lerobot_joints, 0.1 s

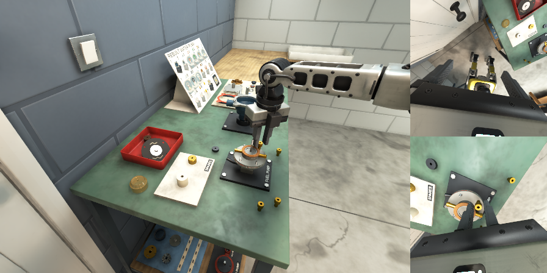R joints 99 64 -105 87 -85 83 31, 470 -388 103, 0 0 -100, -14 -99 0, 24. L joints 157 22 -124 77 -33 104 -137, 380 136 458, 0 0 -100, 0 -100 0, 110. Torso joints 431. Base. Head -25 36. Camera 119 -37 460, 73 -34 -59, -42 -91 0
{"right_j1.pos": 99.4, "right_j2.pos": 63.6, "right_j3.pos": -105.3, "right_j4.pos": 87.1, "right_j5.pos": -85.4, "right_j6.pos": 83.4, "right_j7.pos": 30.6, "right_grip.pos": 22, "left_j1.pos": 156.5, "left_j2.pos": 21.8, "left_j3.pos": -124.2, "left_j4.pos": 77.2, "left_j5.pos": -32.5, "left_j6.pos": 104.1, "left_j7.pos": -136.5, "left_grip.pos": 100, "t1.pos": 431.0, "forward.pos": 0.0, "left.pos": 0.0, "turn_left.pos": 0.0, "pan.pos": -25.0, "tilt.pos": 36.0}

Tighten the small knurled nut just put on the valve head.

{"right_j1.pos": 98.4, "right_j2.pos": 63.7, "right_j3.pos": -104.1, "right_j4.pos": 87.1, "right_j5.pos": -86.0, "right_j6.pos": 83.8, "right_j7.pos": 0.7, "right_grip.pos": 22, "left_j1.pos": 156.5, "left_j2.pos": 21.8, "left_j3.pos": -124.2, "left_j4.pos": 77.3, "left_j5.pos": -32.5, "left_j6.pos": 104.0, "left_j7.pos": -136.5, "left_grip.pos": 100, "t1.pos": 431.6, "forward.pos": -0.1, "left.pos": 0.0, "turn_left.pos": 0.0, "pan.pos": -25.0, "tilt.pos": 36.0}
